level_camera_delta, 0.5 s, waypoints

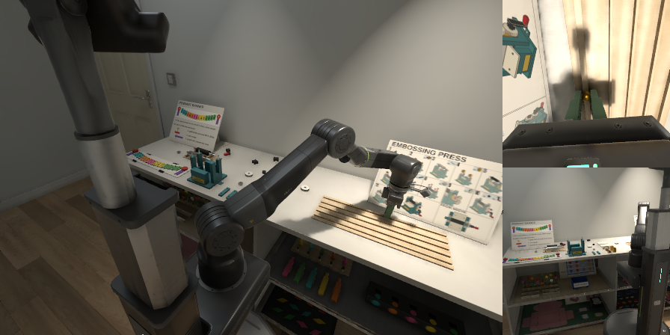R 579 627 738, 0 100 0, -52 0 -86, 15. Base. Camera 654, 1 49 87, 100 -1 0

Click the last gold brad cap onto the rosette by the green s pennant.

R500471500500500500485 B500500500
